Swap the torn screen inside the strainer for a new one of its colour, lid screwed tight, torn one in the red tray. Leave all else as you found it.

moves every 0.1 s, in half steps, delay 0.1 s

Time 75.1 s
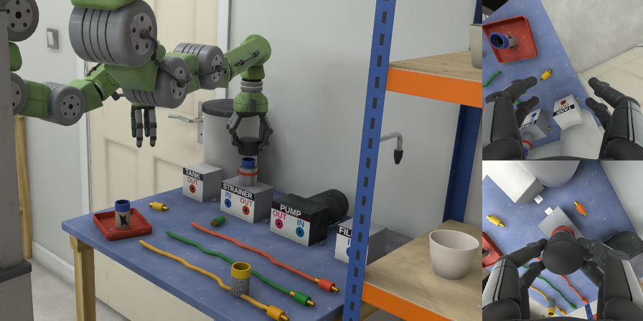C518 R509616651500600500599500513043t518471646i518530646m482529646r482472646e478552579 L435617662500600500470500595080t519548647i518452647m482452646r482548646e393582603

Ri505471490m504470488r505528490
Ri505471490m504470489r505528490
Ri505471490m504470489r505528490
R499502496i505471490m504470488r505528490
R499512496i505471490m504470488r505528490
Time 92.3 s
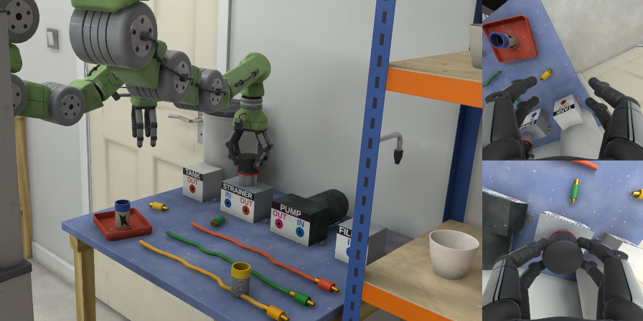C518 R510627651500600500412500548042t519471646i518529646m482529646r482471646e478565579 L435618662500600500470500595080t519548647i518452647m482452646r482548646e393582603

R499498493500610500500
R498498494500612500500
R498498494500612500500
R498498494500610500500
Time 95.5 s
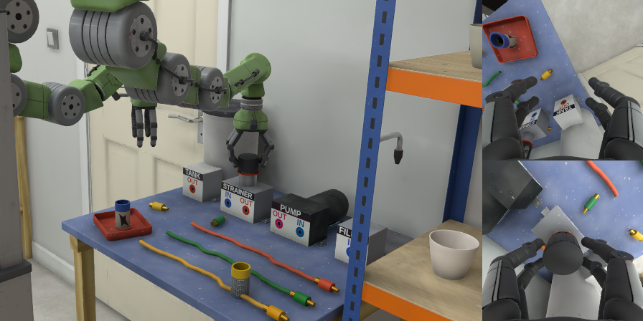C518 R510628650500600500402500480058t518463647i518537647m482537647r482463647e478564579 L435617662500600500470500595080t519548647i518452647m482452646r482548646e393582603

R498498494500388500500
R499498496502388499500e500500500 Le503498503
R499498496502386499500
R499498496500388500500
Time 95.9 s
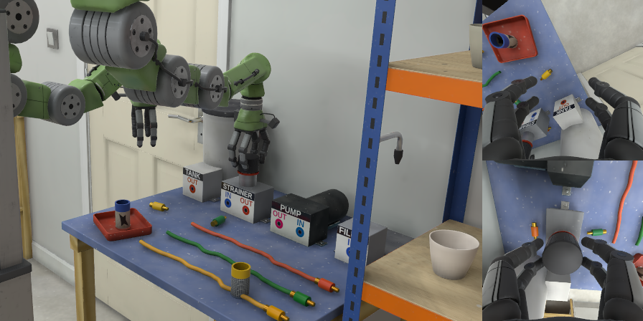C518 R510628650500600500441500419058t518463647i518537647m482537647r482463647e478563579 L435617662500600500470500595080t519548647i518452647m482452646r482548646e393582603

R499498496500388500500
R499498496500388500500
R499498496500388500500
R499496496500390500500
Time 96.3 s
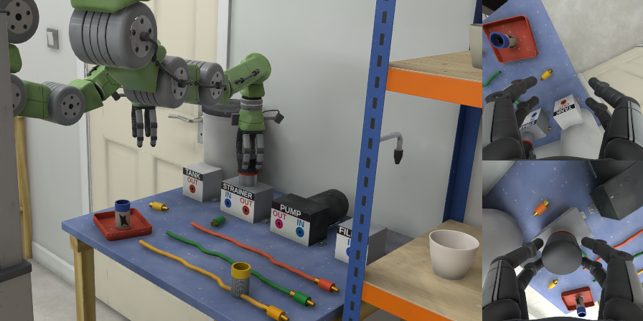C518 R510628650500600500520500402058t518463647i518537647m482537647r482463647e478561579 L435617662500600500470500595080t519548647i518452647m482452646r482548646e393582603

R499498496500402500500
R499498496500420500500
R499496496500454500500
R498498494500484500500
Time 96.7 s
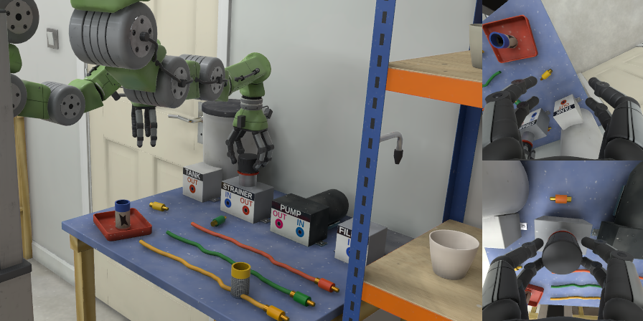C518 R510627650500600500583500444058t518463647i518537647m482537647r482463647e478559580 L435617662500600500470500595080t519548647i518452647m482452646r482548646e393582603

hold
hold
R499498496501502502500t500505500i500495500m500495500r500505500
R499498496501504502500
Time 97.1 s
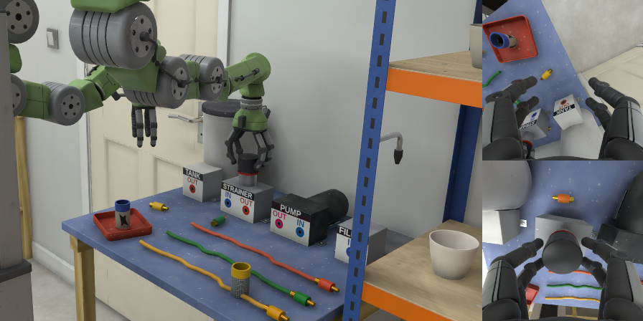C518 R509628650500600499584500446058t518463647i518537647m482537647r482463647e478558580 L435617662500600500470500595080t519548647i518452647m482452646r482548646e393582603

R499498496500510500500t500505500i500495500m500495500r500505500
R499498496502516499500t500505500i500495500m500495500r500505500
R499498496502528499500t500501500i500495500m500495500r500505500
R501498494500546500500t500499500i500499500m500495500r500501500
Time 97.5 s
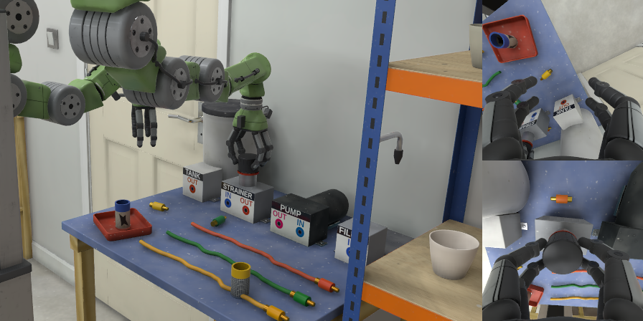C518 R509628650500600500579500438047t518469647i518532647m482531647r482469647e478559579 L435617662500600500470500595080t519548647i518452647m482452646r482548646e393582603

R501498494500576500500t500508498i500489497m500489497r500511497
R499498496500600500500t500524492i500469488m500470489r500531488
R499498496500610500500t500536485i500454477m500455477r500548476
R499498496500612500500t500538483i500451473m500452474r500550472
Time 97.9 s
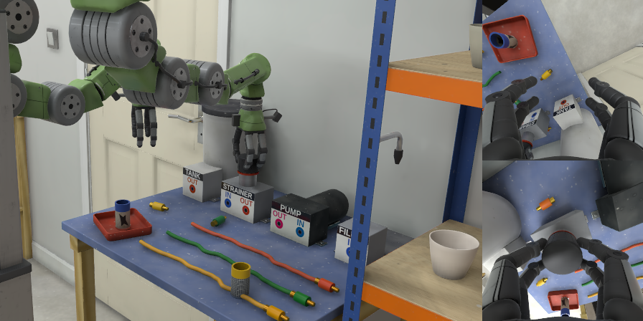C518 R509628650500600500530500404043t519470646i518529646m482528646r482471646e478561579 L435618662500600500470500595080t519548647i518452647m482452646r482548646e393582603

R501496494500612500500
R501496494500612500500t499535484m500452474
R501496494500612500500
R501496494500612500500
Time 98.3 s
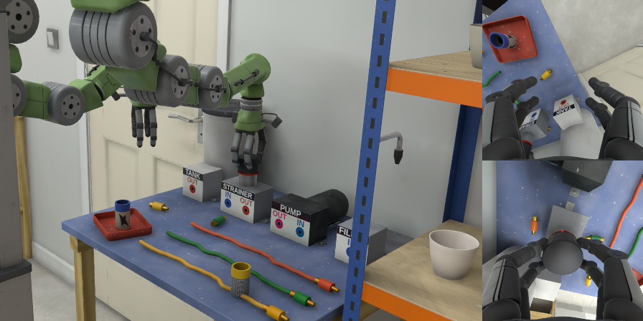C518 R509628651500600500449500414041t519472646i518529646m482528646r482472646e478563579 L435618662500600500470500595080t519548647i518452647m482452646r482548646e393582603

R501496494500612500500
R499496493500612500500
R499496493500612500500
R499496493500612500500
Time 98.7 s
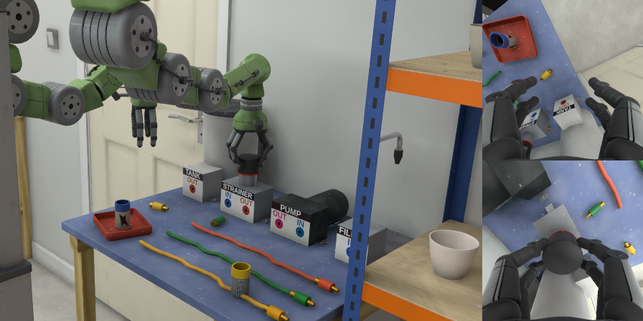C518 R510628651500600500402500480041t519472646i518529646m482528646r482472646e478565579 L435618662500600500470500595080t519548647i518452647m482452646r482548646e393582603

R499496493500612500500
R499496493500612500500
R499496493500612500500
R499496493500612500500
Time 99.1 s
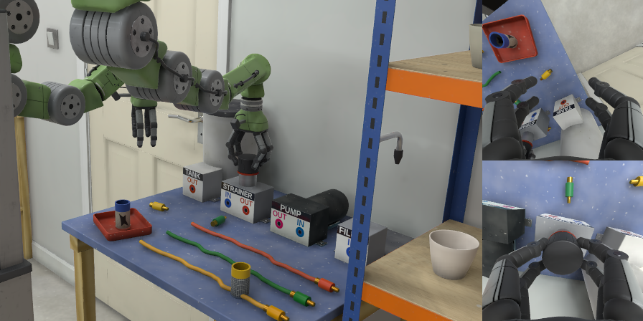C518 R510628651500600500419500559041t519472646i518529646m482528646r482472646e478565579 L435618662500600500470500595080t519548647i518452647m482452646r482548646e393582603

R499496493500612500500
R498496494500610500500
R498496494500596500500
R498496494500580500500
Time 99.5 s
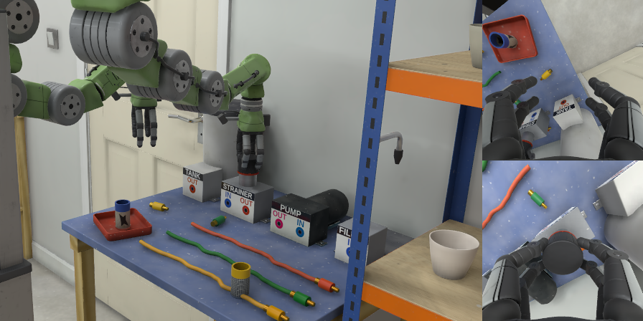C518 R510628650500600500488500599041t519472646i518529646m482528646r482472646e478566579 L435618662500600500470500595080t519548647i518452647m482452646r482548646e393582603

R498496494500566500500
R498496494500554500500
R498496494500544500500
R498496494500540500500i501451474r501547474
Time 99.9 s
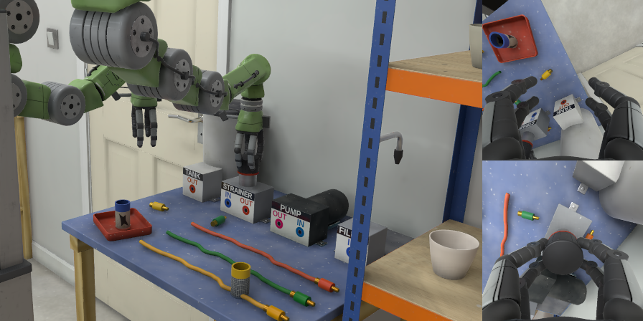C518 R510628650500600500531500595042t518471646i518529646m482528646r482473646e478566579 L435617662500600500470500595080t519548647i518452647m482452646r482548646e393582603

R499496496500530500500
Ri501452474m501451473r501547474
hold
hold
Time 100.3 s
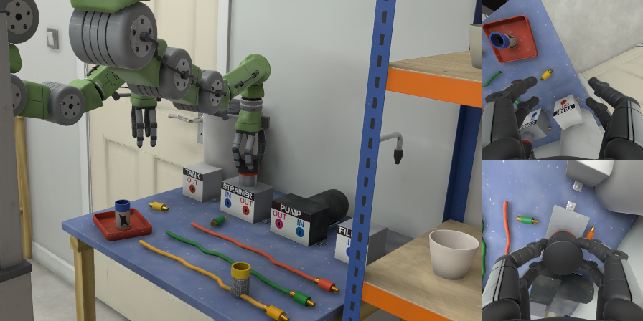C518 R510628650500600500539500592041t518472646i518528646m482528646r482473646e478566579 L435617662500600500470500595080t519548647i518452647m482452646r482548646e393582603

R499494496t500519494i501473491m501472491r501527491
Rt499500500i500499500m500499500r500501500
R499492496t500499500i500501500m500501500r500499500
R498492494t500499500i500501500m500501500r500499500
R498490494i500501500m500501500r500499500
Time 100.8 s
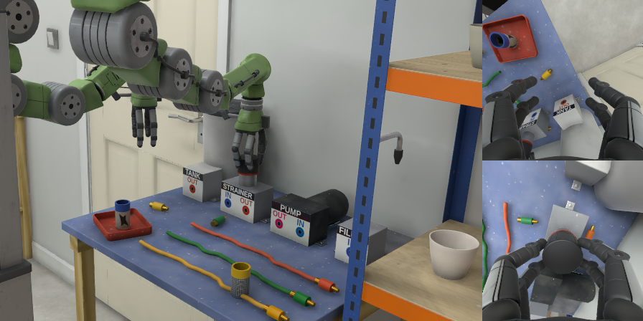C518 R510628650500600500541500591047t518468646i518531646m482530647r482471646e478566579 L435617662500600500470500595080t519548647i518452647m482452646r482548646e393582603

R498488494t500499500i500501500m500501500r500499500
R499480496500498500500t500492500i500507500m500509500r500491500
R498472494500492500500t500484500i500515500m500514500r500483500
R497452490500486500500t500482500i500518500m500517500r500481500
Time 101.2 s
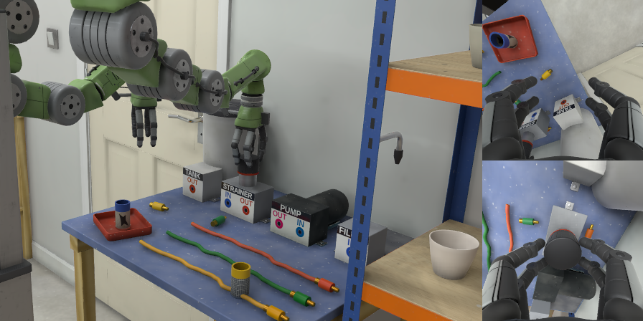C518 R510625650500600500543500590057t518463646i518536647m482536647r482465647e478566579 L435617662500600500470500595080t519548647i518452647m482452646r482548646e393582603

R493440480500480500500t500487500i500514500m500514500r500485500
R485450450500476500500
R473474418500476500500r500497500
R468490405498476501500
